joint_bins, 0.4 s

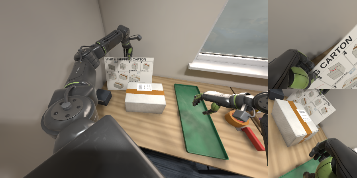R joints 54 17 -38 96 66 -89 -19, 493 -10 243, 1 4 -100, 29 95 4, 40, tips 15 20 125, 21 74 126, 4 74 126, -13 75 122, -28 77 109. L joints 83 64 -68 58 68 -78 26, 543 583 269, -16 -11 -98, -82 -54 19, 0, tips 16 -45 123, 21 -58 124, 3 -55 125, -13 -54 121, -27 -54 109. Torso joints 463. Base. Head 45 47. Camera 81 60 651, 47 48 -74, 71 -70 0

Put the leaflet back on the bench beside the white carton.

128 128 128 127 128 128 128 106 128 128 128 128 128 128 128 128 128 128 128 128 128 128 128 143 144 124 168 130 104 149 0 128 128 128 128 128 128 128 128 128 128 128 128 128 128 128 128 128 128 128 128 128
